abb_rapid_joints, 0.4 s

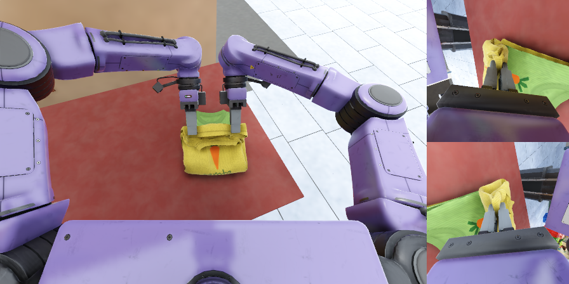R joints 87 22 90 81 0 -144 28, 413 -68 125, -66 -4 -75, -75 -5 66, 11. L joints 116 15 50 84 10 -110 -6, 405 66 126, -66 -3 -75, 75 4 -66, 11. Torso joints 693. Base. Head 0 62. Camera 115 0 590, 47 0 -88, 0 -100 0
T_ROB_R: MoveAbsJ [87.2,22.2,89.5,80.6,-0.2,-143.9,27.8], vmax, fine, tool0;
T_ROB_R: g_MoveTo 10.5;
T_ROB_L: MoveAbsJ [116.0,15.2,50.3,84.2,9.9,-110.0,-6.5], vmax, fine, tool0;
T_ROB_L: g_MoveTo 11.0;
Set_torso [692.9];
Set_base [0.0,0.0,0.0];
Set_head [0.1,61.9];

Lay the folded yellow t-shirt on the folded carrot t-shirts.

T_ROB_R: MoveAbsJ [89.2,14.5,79.7,64.7,5.8,-145.5,18.2], vmax, fine, tool0;
T_ROB_R: g_MoveTo 7.5;
T_ROB_L: MoveAbsJ [107.9,9.9,48.6,69.6,16.0,-119.5,-7.0], vmax, fine, tool0;
T_ROB_L: g_MoveTo 7.3;
Set_torso [691.8];
Set_head [0.0,61.9];
